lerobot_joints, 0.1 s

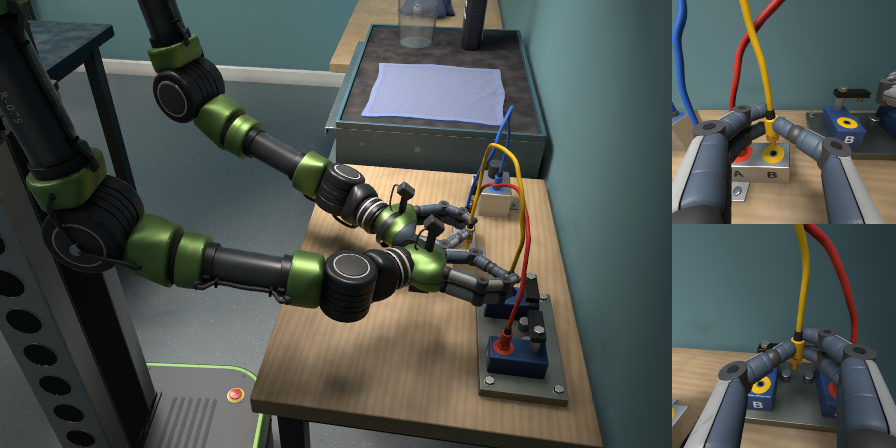R joints 2 2 80 88 -41 -5, 692 -174 122, 100 -3 -8, -2 -99 11, 4, tips 0 4 139, 12 26 147, -12 26 147. L joints -26 7 69 108 -19 -23, 660 -39 87, 99 -7 -9, -8 -99 -11, 4, tips 0 -3 139, 12 -24 147, -12 -25 147. Torso joints 746. Base. Camera 491 -807 688, -5 79 -61, 100 6 -1
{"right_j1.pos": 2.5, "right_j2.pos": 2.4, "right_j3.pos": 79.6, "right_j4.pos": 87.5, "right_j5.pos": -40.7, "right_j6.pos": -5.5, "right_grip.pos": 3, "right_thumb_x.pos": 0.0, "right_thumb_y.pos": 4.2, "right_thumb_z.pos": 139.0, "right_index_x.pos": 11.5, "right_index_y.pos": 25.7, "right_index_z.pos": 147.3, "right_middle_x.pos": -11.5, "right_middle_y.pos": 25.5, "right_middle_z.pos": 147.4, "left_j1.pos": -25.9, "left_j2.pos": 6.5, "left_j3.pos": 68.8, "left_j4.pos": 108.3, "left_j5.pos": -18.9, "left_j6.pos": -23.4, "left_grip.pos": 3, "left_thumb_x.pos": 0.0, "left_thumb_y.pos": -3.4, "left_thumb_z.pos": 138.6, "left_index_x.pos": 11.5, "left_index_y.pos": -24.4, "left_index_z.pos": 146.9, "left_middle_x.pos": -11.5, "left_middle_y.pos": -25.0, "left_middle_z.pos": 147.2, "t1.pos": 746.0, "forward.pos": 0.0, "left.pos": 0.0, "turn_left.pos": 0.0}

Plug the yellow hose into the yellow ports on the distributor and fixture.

{"right_j1.pos": 2.5, "right_j2.pos": 2.4, "right_j3.pos": 79.6, "right_j4.pos": 87.5, "right_j5.pos": -40.7, "right_j6.pos": -5.5, "right_grip.pos": 0, "right_thumb_x.pos": 0.0, "right_thumb_y.pos": 27.8, "right_thumb_z.pos": 120.3, "right_index_x.pos": 11.5, "right_index_y.pos": -9.2, "right_index_z.pos": 131.9, "right_middle_x.pos": -11.5, "right_middle_y.pos": -9.8, "right_middle_z.pos": 131.9, "left_j1.pos": -25.8, "left_j2.pos": 6.7, "left_j3.pos": 68.2, "left_j4.pos": 107.3, "left_j5.pos": -18.8, "left_j6.pos": -22.4, "left_grip.pos": 0, "left_thumb_x.pos": 0.0, "left_thumb_y.pos": -26.9, "left_thumb_z.pos": 120.3, "left_index_x.pos": 11.5, "left_index_y.pos": 8.7, "left_index_z.pos": 132.0, "left_middle_x.pos": -11.5, "left_middle_y.pos": 9.2, "left_middle_z.pos": 131.6, "t1.pos": 746.0, "forward.pos": 0.0, "left.pos": 0.0, "turn_left.pos": 0.0}
